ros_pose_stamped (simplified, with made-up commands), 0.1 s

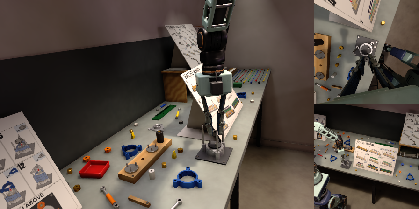R 354 -130 107, 0 0 -100, -88 -48 0, 16. Base. Camera 181 474 411, 50 -80 -31, -86 -49 -12
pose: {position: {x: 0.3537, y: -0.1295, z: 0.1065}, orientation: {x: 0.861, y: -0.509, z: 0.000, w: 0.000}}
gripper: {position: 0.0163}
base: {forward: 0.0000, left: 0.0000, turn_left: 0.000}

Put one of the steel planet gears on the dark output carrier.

pose: {position: {x: 0.3538, y: -0.1296, z: 0.1032}, orientation: {x: 0.861, y: -0.509, z: 0.000, w: 0.000}}
gripper: {position: 0.0000}
base: {forward: -0.0001, left: 0.0000, turn_left: 0.000}
